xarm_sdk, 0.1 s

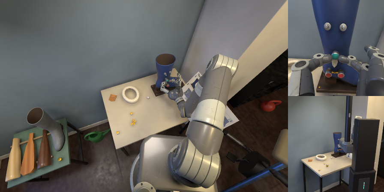R 645 35 198, 89 45 0, 45 -89 0, 16, tips 0 -23 159, 30 95 176, 0 17 160, -30 102 174. Base. Head 5 59. Camera 8 163 1005, 51 5 -86, 9 -100 0
arm.set_servo_cartesian([645.3, 34.7, 198.4, 20.5, -89.8, -173.7])
arm.set_gripper_position(92)
arm.move_thumb(0.0, -22.6, 158.5)
arm.move_index(30.3, 94.6, 176.0)
arm.move_middle(0.0, 17.1, 160.4)
arm.move_ring(-30.3, 101.7, 174.2)
base.move(0.0, 0.0, 0.0)
head.move(5.0, 58.9)

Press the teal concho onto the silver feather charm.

arm.set_servo_cartesian([644.9, 34.3, 198.3, 26.3, -89.8, -179.5])
arm.set_gripper_position(106)
arm.move_thumb(0.0, -24.6, 158.5)
arm.move_index(30.3, 95.7, 176.0)
arm.move_middle(0.0, 19.1, 160.4)
arm.move_ring(-30.3, 103.4, 173.7)
base.move(0.2, 0.0, 0.0)
